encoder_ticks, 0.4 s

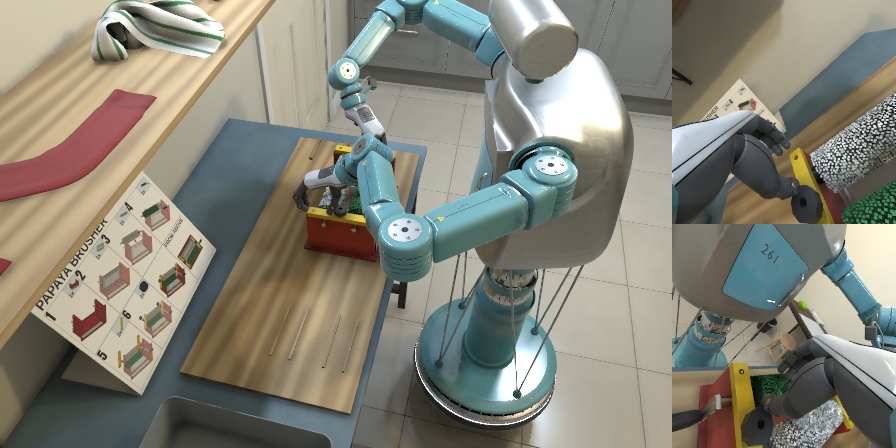R joints -64 145 58 98 152 -58 -91, 401 -93 164, -7 10 -99, -56 82 12, 40, tips 20 21 124, 22 76 125, 4 76 125. L joints 93 36 -92 117 42 -79 81, 523 101 164, 12 -1 -99, -99 9 -12, 42, tips 8 -19 124, 21 -76 126, 4 -76 125. Torso joints 300. Base. Camera 366 1063 1086, 8 -70 -71, -100 -9 -2
1318,3701,2706,3168,3774,1383,1008,40,20,21,124,22,76,125,4,76,125,3107,2463,1007,3381,2525,1151,2969,42,8,-19,124,21,-76,126,4,-76,125,300,0,0,2048

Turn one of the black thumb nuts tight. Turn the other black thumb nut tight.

1302,3685,2713,3098,3774,1316,963,41,13,19,124,21,76,125,4,76,125,3096,2477,1009,3477,2505,1090,3025,43,17,-17,124,21,-76,126,4,-76,124,300,0,0,2048
